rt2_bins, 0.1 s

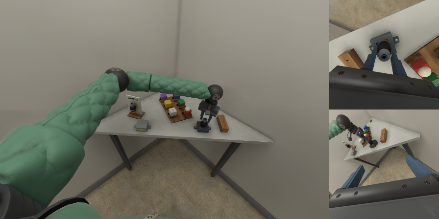R 419 -552 1107, 65 56 -51, 36 -82 -44, 110. L 712 -140 946, 0 0 -100, 44 90 0, 38. Base. Camera 141 11 1528, 72 15 -68, 20 -98 0

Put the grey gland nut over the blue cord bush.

0 128 128 128 128 128 128 0 128 128 128 128 128 128 155 128 128 128
